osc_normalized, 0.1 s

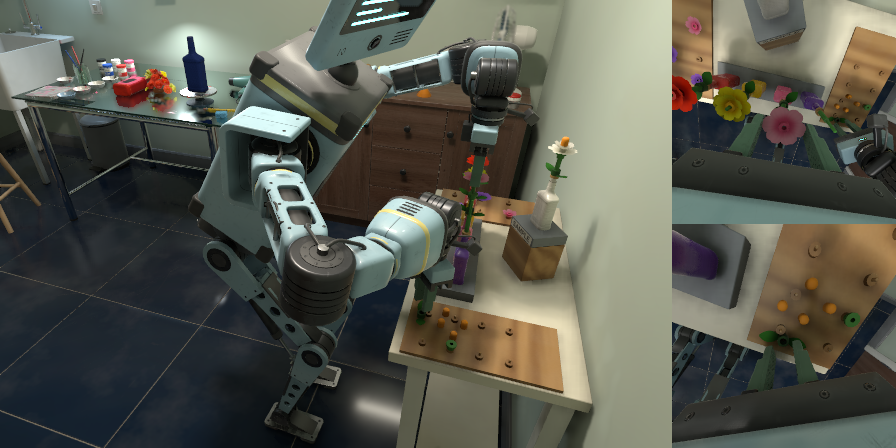R 391 -252 836, 0 -1 -100, 58 -81 1, 25. L 451 -43 1036, 0 0 -100, -1 -100 0, 56. Base. Camera 429 -973 1479, -25 80 -55, 95 31 1

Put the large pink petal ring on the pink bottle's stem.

[0.000, 0.000, -0.016, 0.000, 0.000, 0.000, 0.54, -0.001, 0.002, -0.007, 0.000, 0.000, 0.000, 0.05, 0.000, 0.000, 0.000]
